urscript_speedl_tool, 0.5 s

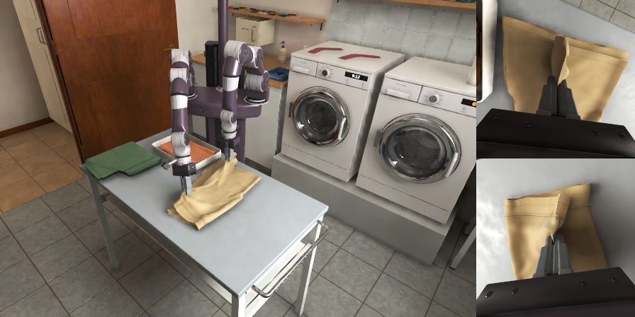R -200 853 1077, 12 92 -38, -82 31 49, 3. L -29 833 1319, 1 100 0, 84 0 -55, 6. Base. Camera 1727, 1 54 84, 100 -2 0

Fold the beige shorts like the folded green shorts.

speedl(in_tool([-0.017, 0.067, 0.038, -0.07, -0.06, 0.00]), a=5) # right
rq_move(246) # right
speedl(in_tool([0.008, -0.069, 0.083, 0.00, 0.00, 0.00]), a=5) # left
rq_move(237) # left
set_base([0.000, 0.000, 0.000])
